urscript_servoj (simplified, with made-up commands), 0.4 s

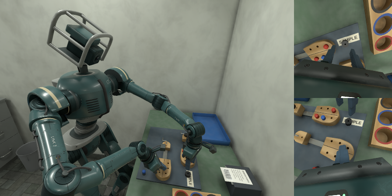R joints 71 28 -100 104 -142 46 50, 474 18 65, 44 46 -77, 71 -70 -1, 0. L joints 69 9 -68 51 -118 91 24, 588 87 82, 0 1 -100, -24 -97 -1, 46. Torso joints 407. Base. Camera 645 -484 678, -43 81 -40, 88 47 0
right: servoj([1.2319, 0.4957, -1.7484, 1.8233, -2.4751, 0.8031, 0.8750])
right: rq_move(255)
left: servoj([1.2032, 0.1497, -1.1894, 0.8876, -2.0582, 1.5809, 0.4200])
left: rq_move(149)
set_torso([0.407])
set_base([0.000, 0.000, 0.0000])

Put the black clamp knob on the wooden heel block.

left: servoj([1.1673, 0.1301, -1.2082, 0.8334, -2.0728, 1.5188, 0.3981])
